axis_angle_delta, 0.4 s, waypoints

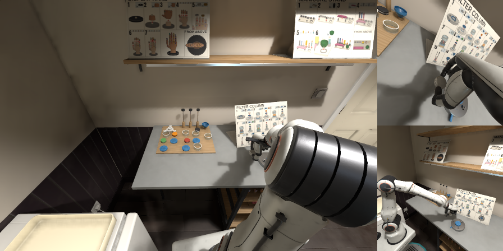R 495 -343 958, 2 0 -100, 90 -43 2, 21, tips 24 37 154, 24 96 156, 9 63 89, -14 60 80, -31 59 73. Base. Camera 28 141 1553, 81 -14 -57, -17 -99 0

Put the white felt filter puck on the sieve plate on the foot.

position: -3.1 -9.1 0.0; rotation: -0.93 0.37 -0.09 0.4; gripper: 0.6; thumb: 0.1 0.5 -0.2; index: 0.1 -0.5 -0.2; middle: 0.0 0.0 0.0; ring: 0.0 0.0 0.0; little: 0.1 0.0 0.0
